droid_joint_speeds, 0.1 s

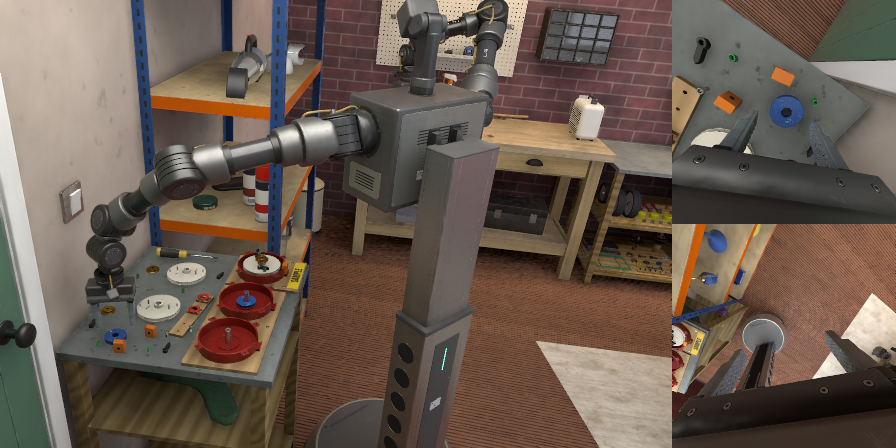R joints -29 137 39 127 -64 31 162, 411 -342 452, 0 0 -100, 0 -100 0, 110. L joints 67 74 -119 55 -42 21 -126, 322 753 55, 0 0 -100, 47 88 0, 70. Torso joints 918. Base. Camera -910 1109 949, 67 -60 -44, -63 -77 7

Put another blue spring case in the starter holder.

[0.00, 0.01, 0.00, 0.00, 0.00, 0.00, 0.00, 0.00, -0.03, -0.03, -0.01, -0.05, 0.02, 0.04, 0.00, 0.36, 0.000, 0.000, 0.000, 0.00]
